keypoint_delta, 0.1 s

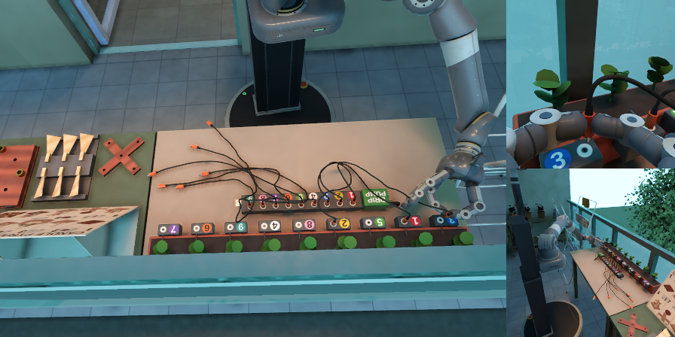R 457 879 250, -42 18 -89, -91 -1 42, 3, tips 0 -16 158, 30 96 176, 0 11 160, -30 95 176. Base. Camera 1009, -6 91 41, 100 7 0

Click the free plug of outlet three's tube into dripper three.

R501504500495496502503496498t500517489i500500500m500473480r500500500 B500500500
